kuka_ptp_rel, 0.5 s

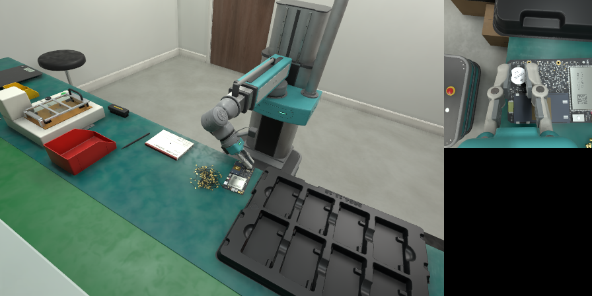R joints 1 28 33 46 -97 83, 568 129 774, -12 71 -69, 99 16 0, 14. Torso joints 410. Camera 1171 315 1348, -69 -34 -64, -50 86 8

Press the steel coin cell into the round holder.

PTP_REL {A1 -0.01, A2 0.1, A3 0.0, A4 -0.07, A5 0.00, A6 0.01}
GRIP(8.7)
SET_torso({t1 -2.5})
